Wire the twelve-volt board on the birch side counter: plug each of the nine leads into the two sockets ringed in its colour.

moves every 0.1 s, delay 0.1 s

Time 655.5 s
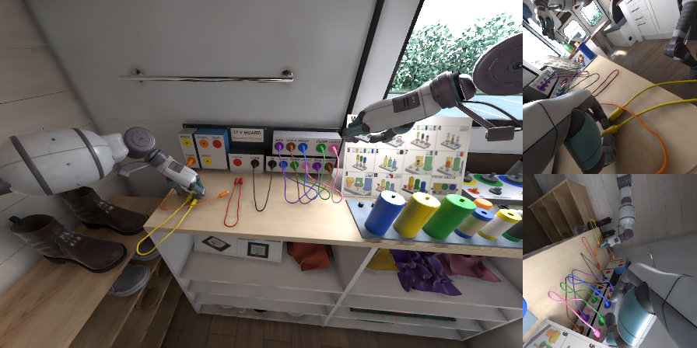C535 R571550361506577564400500509014t524534633i526582636m509554593e667527245 L436616373504599516402501518000t524457632i527426633m509446586e350546280 E500535

Lt500498499i500502500m500500499
L497505500t500499500i500501500m500500502
L498504500t500501500i500499500
L498503500
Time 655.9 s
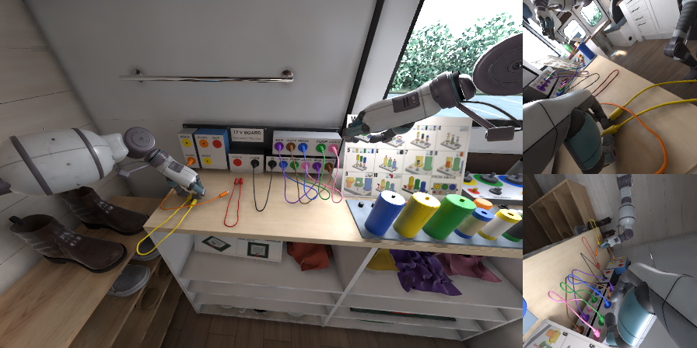C535 R571550361506577564400500509014t524534633i526582636m509554593e667527245 L435616373504599516402501518001t524457632i527425633m509446585e350546279 E500535

L498501500t500502500i500499500e499496499
L499500500t500502500i500498500
L499499499t500506500i499495500
L500499496500502500500t500507501i499493502m500500504
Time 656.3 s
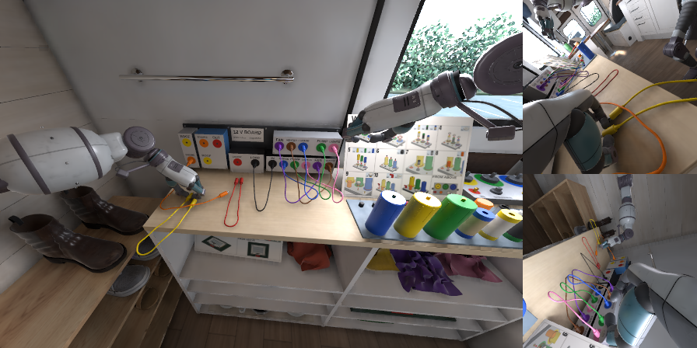C535 R571550361506577564400500509014t524534633i526582636m509554593e667527245 L435615372503599516402500518005t524460632i527423633m509446585e350544279 E500535

L501499495i499494502m500500505
L502502496500502500500m500500505
L501503498500502500500m500500504
Li499498501
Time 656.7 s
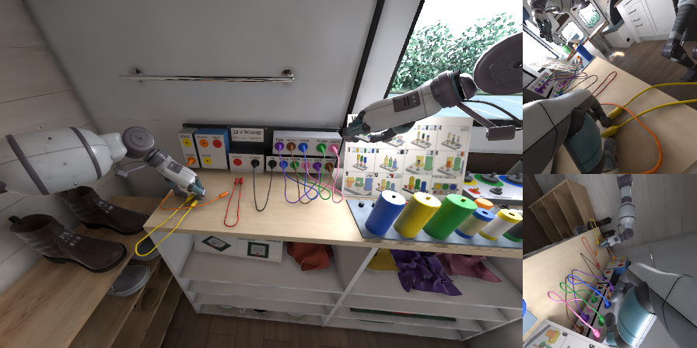C535 R571550361506577564400500509014t524534633i526582636m509554593e667527245 L436615371504599516402501521013t524465633i526418634m509446591e350545279 E500535

L500503500i499498502
Li499497502
Lt500497501i500501502
Lt500495500i500503501
Lt500496500
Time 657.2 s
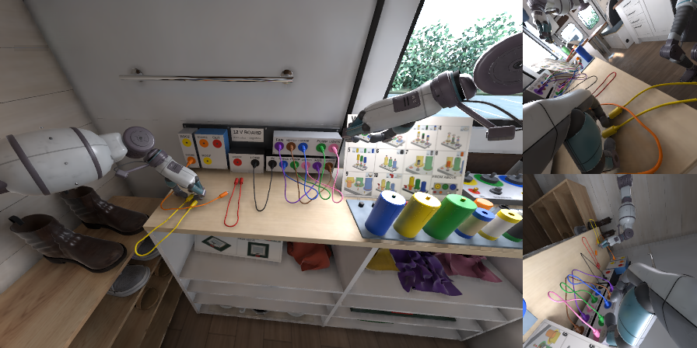C535 R571550361506577564400500509014t524534633i526582636m509554593e667527245 L436615371504599516402501521010t524463633i526419634m509446593e350545279 E500535

Li500504501
Lt500499500i500504501
Lt500499500
L499504500t500498500i500504501
